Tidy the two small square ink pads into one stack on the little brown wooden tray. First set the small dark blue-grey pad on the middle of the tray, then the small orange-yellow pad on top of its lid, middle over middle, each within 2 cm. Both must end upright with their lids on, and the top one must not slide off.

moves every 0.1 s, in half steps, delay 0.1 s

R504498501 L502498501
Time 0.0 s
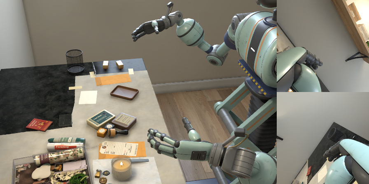C533 R506656622472505404407522528096t515488623i521606624m504606625r487607622e606704657 L519650437449492586586504551096t515512623i521394624m504394625r487393622e622709439

Rm500498500
Ri498500500m500481499r500489501
Ri496500500m500456485r500458494
Ri495500500m502445462r502437467
Rm502460457r503450448
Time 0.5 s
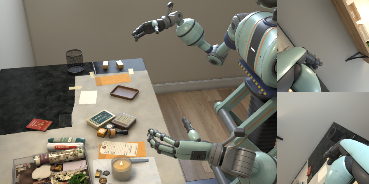C533 R506656622473505404407522528091t515488623i519605624m504583622r487589622e606704657 L519650437449492586586504551096t515512623i521394624m504394625r487393622e622709439

Ri498500500m502483470r502479458
Rm501496487r501496480
Rm500499494r500499493
R502500500i499500500m500500495r500500495
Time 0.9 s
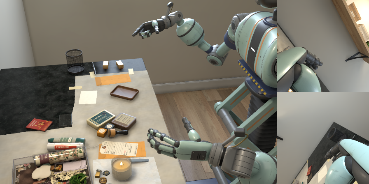C533 R506656622473505404407522528071t515488623i515605624m506544578r490539571e606704657 L519650437449492586586504551096t515512623i521394624m504394625r487393622e622709439

R500500490t500503501i500496501r500501496
R496502474502500500500t500507501i500493501
R490508451506500500500t500510501i500491501
R486510429515500501500t500511500i500490500
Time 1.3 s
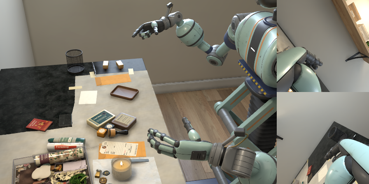C533 R505657618473507404407522528063t515493624i515599625m506544574r490540566e605704657 L519649437449492586586504551096t515512623i521394624m504394625r487393622e622709439

R483512414522500499500t500510500i500490500
R479512408528500497500t500510500i500490500
R478512404530500497500t500511500i500490500
R478512404533500498500t500511500i500489500
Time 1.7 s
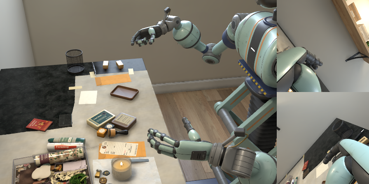C533 R500661598473524407407518531044t515506624i515586625m506544574r490540566e594700658 L519650437449492586586504551096t515512623i521394624m504394625r487393622e622709439

R478514404533500498500t500511500i500489500e401478465
R478514404533500498500t500510500i500495500e399482449
R478516402533498498500t500502500i500496500e400482436
R478518402532498496500t500502500i500497500
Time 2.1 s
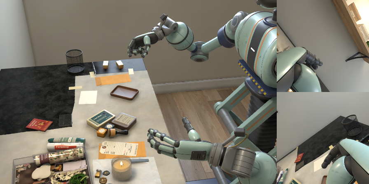C533 R495665580474544414407513535026t515518624i515575625m506544574r490540566e579696653 L519650437449492586586504551096t515512623i521394624m504394625r487393622e622709439

R480520402532500496500t500499500i500499500
R480522402533500498500t501514498i501487498m500500499r500500498
R478524402533498498500t500501500i500499500m500500501r500501500
R478526402533498498500t500506499i500494499m501500500r500501500
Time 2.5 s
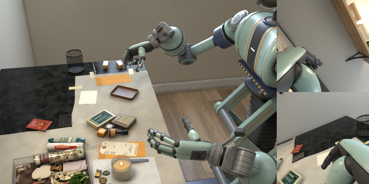C533 R489671556476567430407505536016t516525624i516568624m506543574r490540565e557691632 L519650437449492586586504551096t515512623i521394624m504394625r487393622e622709439

R480528402533500498500t499495501i499505501m500500501r500500501
R480530402532500496500
R478530404532500496500e457462403
R479532406531500499500t500499500e466460403
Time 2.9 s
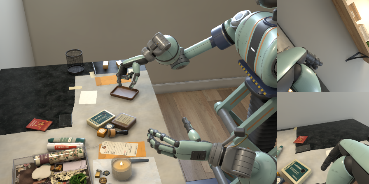C533 R483679534479583449407499536020t515522624i515571625m506543574r490541566e546684610 L519650437449492586586504551096t515512623i521394624m504394625r487393622e622709439

R480532410525500500500i500501500e479468406
R484532418516500498500e489476414
R488526435508500498500
R491518457
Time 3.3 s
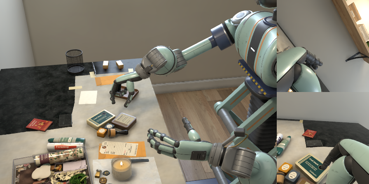C533 R478686516480591464407494535021t515521624i515572625m506543575r490540566e543679593 L519650437449492586586504551096t515512623i521394624m504394625r487393622e622709439

R497510478
R500502494 L504498501
hold
hold
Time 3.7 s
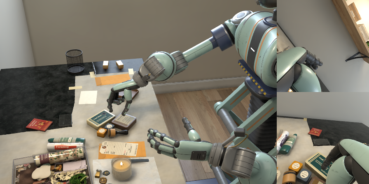C533 R477689511480591464407494535021t515521624i515573625m506543575r490540566e543678590 L519650437449492586586504551096t515512623i521394624m504394625r487393622e622709439

hold
hold
hold
R504496501
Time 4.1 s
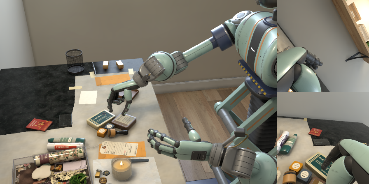C533 R477689511480591464407494535021t515521624i515573625m506543575r490540566e543678590 L519650437449492586586504551096t515512623i521394624m504394625r487393622e622709439

hold
R504498501
hold
hold
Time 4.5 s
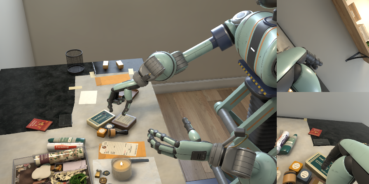C533 R477688511480591464407494535021t515521624i515573625m506543575r490540566e543679590 L519650437449492586586504551096t515512623i521394624m504394625r487393622e622709439

R492500485
R480506470
R473518459500500502500e497476455
R471528458e492464461
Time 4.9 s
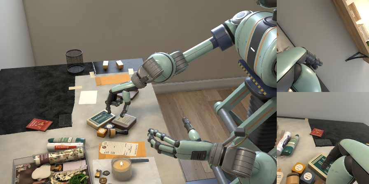C533 R475689508481591464407494535021t515521624i515573625m506543575r490540566e543677587 L519650437449492586586504551096t515512623i521394624m504394625r487393622e622709439

R482530476e491468480
R495528495e493482496
R503526503e498496499
R505520503t500502500i500498500
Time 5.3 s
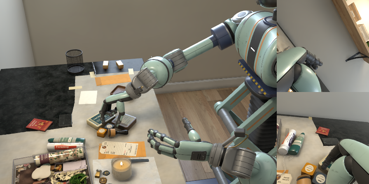C533 R470696502480591464407493536021t515521624i515573625m506543575r490540566e541672584 L519650437449492586586504551096t515512623i521394624m504394625r487393622e622709440

R502512501t500505500i500495500
Rt500505500
R500500502t500505500i500495500
Rt500502500i500498500
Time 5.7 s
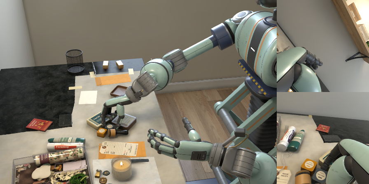C533 R470699502480591464407493536016t515525625i515569626m506543575r490540566e542673584 L519650437449492586586504551096t515512623i521394624m504394625r487393622e622709440

Rt500506499i500494499m500500498r500500499
Rt501510497i501490497m500500497r500500497
Rt501512497i501489497m500500497
R502498501m500500497r500500497
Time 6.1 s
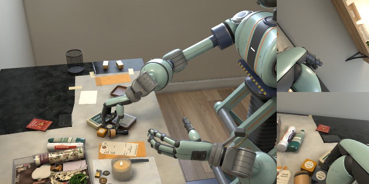C533 R470699502480591464407493536015t515525625i515568625m506543573r490540565e542673584 L519650437449492586586504551096t515512623i521394624m504394625r487393622e622709440

Rt500507499i501494499m500500497r500500497
Rt500506499i501495499m500500497
Rm500500497r500501497
R502488501
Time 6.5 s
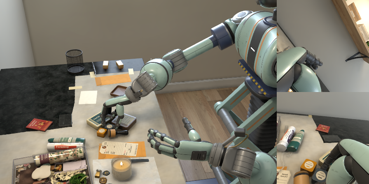C533 R470699502480591464407493536015t515525624i515568625m506544569r490541561e542673584 L519650437449492586586504551096t515512623i521394624m504394625r487393622e622709440

R502472501
R505450503
R508430508500502500500
R519432534500506500500
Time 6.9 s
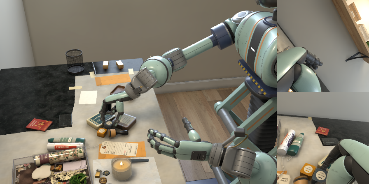C533 R470694502480591464407494536015t515525624i515568625m506544567r490542559e541671584 L519650437449492586586504551096t515512623i521394624m504394625r487393622e622709440

R533448566500510500500e488494544
R540470587500514500500t501508499i501493499e493508564
R544488594500516500500t501509498i501492498m500501499e502520567
R546498596500516498500t501510498i501490498m500501498r500501499e507524570
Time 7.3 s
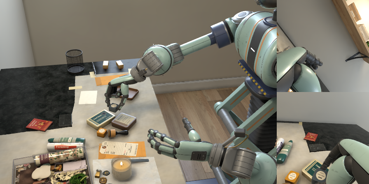C533 R475682515477591465410493542015t515525624i516568625m506544567r490542559e539670594 L519650437449492586586504551096t515512623i521394624m504394625r487393622e622709439

R547500598501516498500t501510497i501489497m500500497r500501498
R547504598502516500500t501512497i501488497m500500497r500501498
R545504598500516500500r500501498
R545510598500516498500m500501499
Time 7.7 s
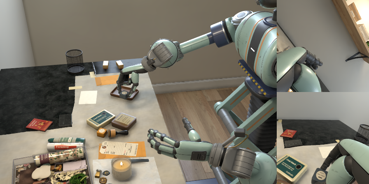C533 R486683539472591468416493554015t515526624i515568625m506544564r490543557e542677615 L519650437449492586586504551096t515512623i521394624m504394625r487393622e622709439

R546516596501516498500e526518572
R543522590502516500500
R540526585502514500500
R531522566
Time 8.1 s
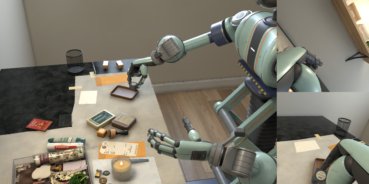C533 R495686560469591472423493563015t515526624i515568625m506545563r490543556e550681631 L519650437449492586586504551096t515512623i521394624m504394625r487393622e622709439

R521514542500504500500t501510498i501490498
R511508520t501509498i501491498
R506502507t501506499i501494499
Rm500499502r500499501
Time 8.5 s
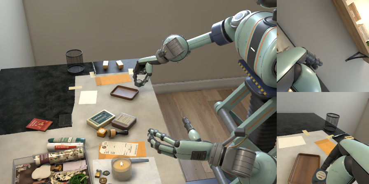C533 R498689568468591473425493566015t515526624i515568625m506545563r490543556e553683637 L519650437449492586586504551096t515512623i521394624m504394625r487393622e622709439

Rt500506499r500499502
R502498500m500499503
R489500497
R474502494
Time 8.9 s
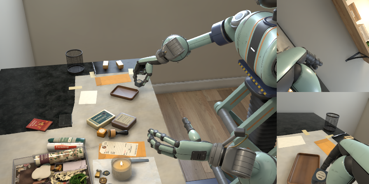C533 R498690568468591473425493566015t515525624i515568626m506544566r490542558e553683636 L519650437449492586586504551096t515512623i521394624m504394625r487393622e622709439

R452504491r500499501e486490485
R434508490e480486478
R442520492
R464532495t501508498i501492498
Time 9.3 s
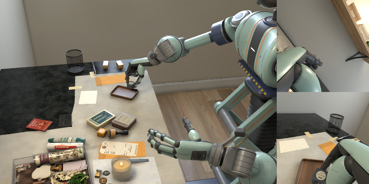C533 R488691566469591473425494566015t515525624i515568626m506544566r490542559e551681634 L519650437449492586586504551096t515512623i521394624m504394625r487393622e622709439

R483530496t501507499i501493499m500501499r500501499
R498522499t501505499i501495499r500501500
R502512501t500502500i500498500m500500501r500500501
R502506501500500500500t500499500i499500500m500499501r500499501
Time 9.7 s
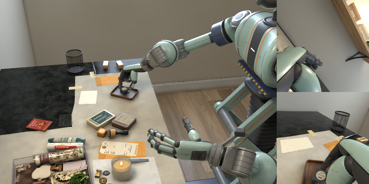C533 R482698565469591473425493566016t515525624i516568626m506545565r490542558e551683633 L519650437449492586586504551096t515512623i521394624m504394625r487393622e622709439

Ri500501500r500499500
Rt500499500
Rt500499500i500501500
Rt500498500i500502500
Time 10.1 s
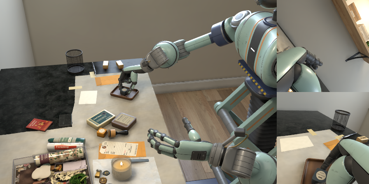C533 R482698565469591473425494566018t515524625i515570626m506544566r490541559e551683633 L519650437449492586586504551096t515512623i521394624m504394625r487393622e622709439

Rt500497500i500503500
Rm500500502r500500502
Rm500500505r500499504
Rm500500506r500499505 Lm500503500
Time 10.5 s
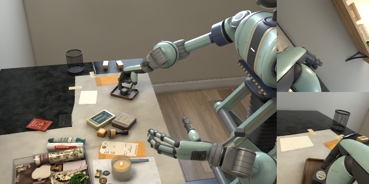C533 R482699565469591473425494566021t515521624i515573626m506543568r490541560e551683633 L519650437449492586586504551096t515512623i521394624m504394625r487393622e622709439

Rm500500505r500500504 Li498500500m500520498r500513502
Rr500500503 Li496500500m500547483r501546492
Li495500500m502555459r502561468
Rm500500501 Lm503538455r502548450
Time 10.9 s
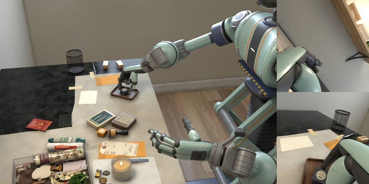C533 R482698565469591473425494566022t515521624i515573626m506543573r490540565e552683633 L519650437449492586586504551084t515512623i518395624m504431616r488427619e622709439

Rr500500501 Li498500500m502514468r502521458
hold
Lr501501493
Lt500499500i500501500r500499495
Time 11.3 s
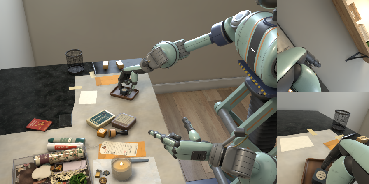C533 R482698565469591473425494566022t515521624i515573626m506543574r490540566e552683633 L519650437449492586586504551072t515512623i515395624m506456575r490461570e622709439

R504486501 L496502509t500496501i500504501
R504468501 L484508520498498499500t500493501i500507501
R502442501 L473512533490496492500t500491501i500509501
R504418507e474462488 L466516544484492483500t500490501i500510501
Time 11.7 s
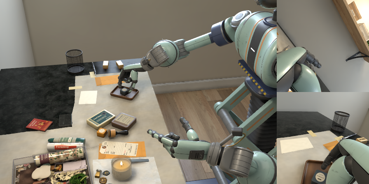C533 R482694565469591473425494566022t515521624i515573626m506543574r490540566e550681632 L516651440448494585585504552063t515507624i516401625m506456575r490460566e621709440

R514414530e482458511 L462516547478490479500t500490500i500510500
R523424560 L464516546476490477500t500489500i500510500
R530438581 L466518546476490477500t500489500i500511500
R535446590 L464516546476490479500t500489500i500511500
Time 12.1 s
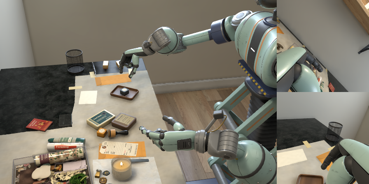C533 R485678572468591473425493566022t515521625i515573626m506543574r490540566e548674637 L508656449444514582582499557046t515495625i516413625m506456575r490460566e618706436

R535450592e532468572 L464518544476488477500t500490500i500505500
R535450590e538442585 L464520544476488477500t500497500i500504500
R533450591e547430589 L466520544474490478500t500498500i500503500
R536452594e554444575 L466522546474490478500t500501500i500502500
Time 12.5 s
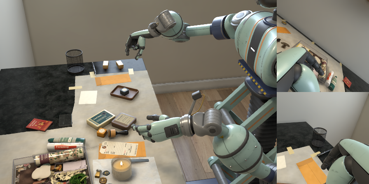C533 R493665595468591473425493565022t515521625i515573626m506543574r490540566e560661661 L498662460442541570576497565030t515484625i516423626m506456575r490460566e605699434

R535452590e554460559 L466522544476488477500t501486498i501514498m500500498r500500498
R531456583e554468551 L464526544476488477500t500499500i500501500m500501500r500500499
R525464566 L464526544476490477500t499500500i499498500r500500501
R518476547 L464526544476490479500i499493501m500500501r500500501
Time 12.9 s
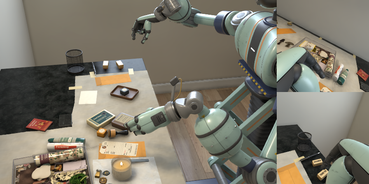C533 R500655614468591473425493565022t515521625i515573626m506543574r490540566e574652675 L490669469446564555569497572020t516479624i516429625m506457574r490460565e590694439

R511488526 L465528542476490477500
R504494509 L466530544476490477500t500501500
L464530544476488477500
L463532542476488477500
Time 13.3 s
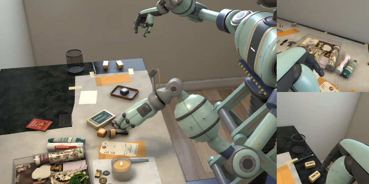C533 R501653618468591473425493565022t515521625i515573626m506543574r490540566e578650677 L481676478455581537563499578026t515482624i515424626m506456574r490460566e576688448

L466534544479490481500
R504498501 L466538546482492484500
L470532538487496491500
L478524526
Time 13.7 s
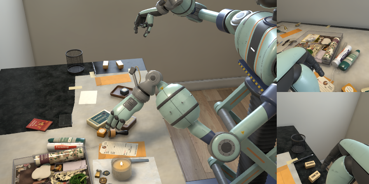C533 R501653618468591473425493565022t515521625i515573626m506543574r490540566e577650677 L473685487465591521557503582026t515482624i515424626m506456574r490460566e567684460

L489514513500500500500
L499504504
hold
hold
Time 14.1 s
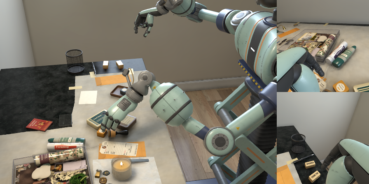C533 R501653618468591473425493565022t515521625i515573626m506543574r490540566e577650677 L471688489466592520557503582026t515482624i515424626m506456574r490460566e566684461

hold
hold
L504498501
L506496500
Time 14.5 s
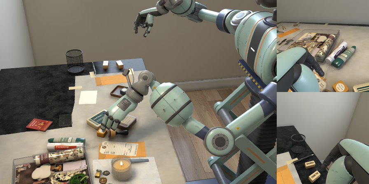C533 R501653618468591473425493565022t515521625i515573626m506543574r490540566e577650677 L471688489466592520557503582026t515482624i515424626m506456574r490460566e566684461

hold
hold
L493502506
L481506513500498500500
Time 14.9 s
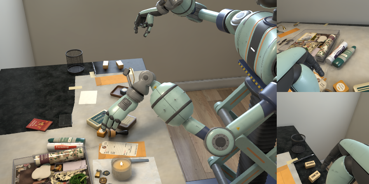C533 R501653618468591473425493565022t515521625i515573626m506543574r490540566e577650677 L471687489465592520557503582026t515482624i515424626m506456574r490460566e566684462

L470514522
L467524523
L479528515
L495530505t500498500i500503500
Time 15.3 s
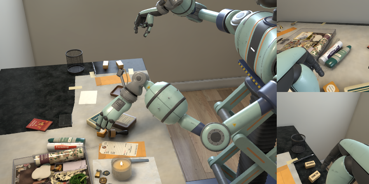C533 R501653618468591473425493565022t515521625i515573626m506543574r490540566e577650677 L464692493466592520556503583026t515482624i515424626m506456574r490460566e563683468

L502526501t500496499i500504499m500500499
L504518501t501491499i501509499m500500497r500500497
L504510501t500498500i500503500m499500500r501500500
L502506500t500498501i500503501m500500501r500500501
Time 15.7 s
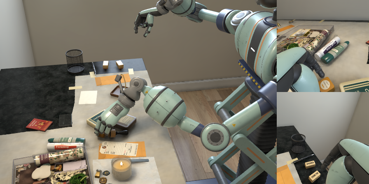C533 R501653618468591473425493565022t515521625i515573626m506543574r490540566e577650677 L463697494465592520556503583018t515476624i516430625m506456573r490460565e565685468

Lt500501500i499500500
L504502499t500494499i500507498m500500499r500500499
Lt501489498i501511497m500500497r500500497
Lt500488498i501512498
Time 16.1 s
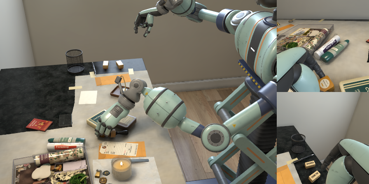C533 R501653618468591473425493565022t515521625i515573626m506543574r490540566e577650677 L463698494465592520556503583016t515476624i515432625m506457573r490460565e565685468

Lm500500497r500500497
Lm500500497r500500497
L502496500m500500497
L502484500m500500497r500500497e487482505
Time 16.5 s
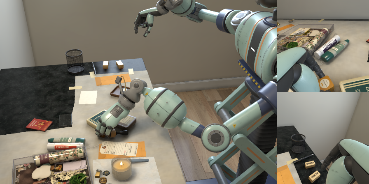C533 R501653618468591473425493565022t515521625i515573626m506543574r490540566e577650677 L463698494465592520556503583015t515475624i515433625m506457570r490460562e565685468

L504466501e483474504
L505442505t502489498m500500497r500499497e478466510
L506426517500502500500e473460517
L514434550500510500500
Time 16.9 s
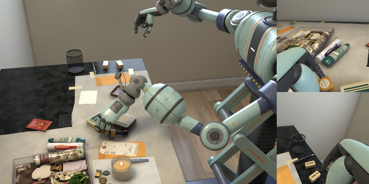C533 R501653618468591473425493565022t515521625i515573626m506543574r490540566e578650677 L463691494465592520556503583015t515475624i515433626m506456566r490459559e563681467

L522454579500516500500m500499498r500499498
L527476598500518500500
L530492604500520500500
L530500606500522500500
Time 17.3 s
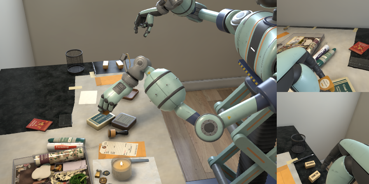C533 R501653618468591473425493565022t515521625i515573626m506543574r490540566e578650677 L467681510468592523564503577015t515475624i515432626m506456564r490458556e559678474

L530500604500520500500e491496548
L530506604500520500500e492492543
L529510602500522500500e489484532
L529514598502520500500e484470518
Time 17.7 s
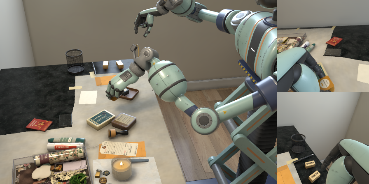C533 R501653618468591473425493565022t515521625i515573626m506543574r490540566e577650677 L473682533472592528575503566015t515475624i515432626m506456563r490458556e558679484

L526520586502516500500e483464513
L520516565e485466514
L515510542500504500500e489474513
L509504520t500490497i502511497m500499499r500499500e494486510
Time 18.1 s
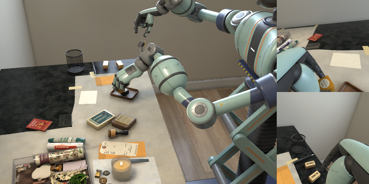C533 R501653618468591473425493565022t515521625i515573626m506543574r490540566e577651677 L479687553475592531583503556015t515475624i515432626m506456563r490458556e555671487

Le497494505
hold
hold
L506498517500494500500e496486517
